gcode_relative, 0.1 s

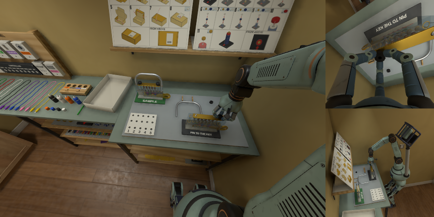R 391 -58 179, 0 -1 -100, 83 56 0, 19, tips 0 -17 145, 16 8 146, -15 9 146. Base. Camera 46 218 665, 60 6 -80, 10 -100 0

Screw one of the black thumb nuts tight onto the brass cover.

G91 G1 X-0.1 Y0.6 Z-0.1 A0.6 B0.0 C-12.7 S4.1
